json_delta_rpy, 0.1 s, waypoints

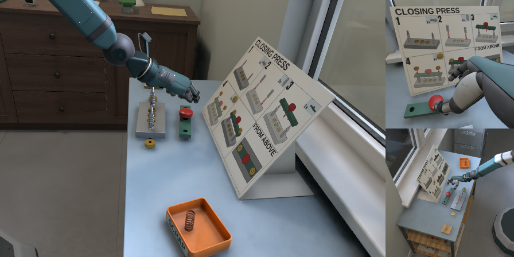R 722 -145 114, 55 36 -75, 55 -84 0, 38, tips 15 10 124, 15 83 125, 7 44 74. Camera 287 -837 502, 49 71 -51, 85 -51 10

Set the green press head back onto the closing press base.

{"arm": {"position": {"x": 12.5, "y": 8.8, "z": -36.2}, "rotation": {"roll": 0.1, "pitch": 0.0, "yaw": 0.1}, "grip": 0.34, "thumb": {"thumb_x": 0.0, "thumb_y": 2.7, "thumb_z": 0.0}, "index": {"index_x": 0.0, "index_y": -2.6, "index_z": 0.0}, "middle": {"middle_x": -1.0, "middle_y": 0.0, "middle_z": 0.0}}}
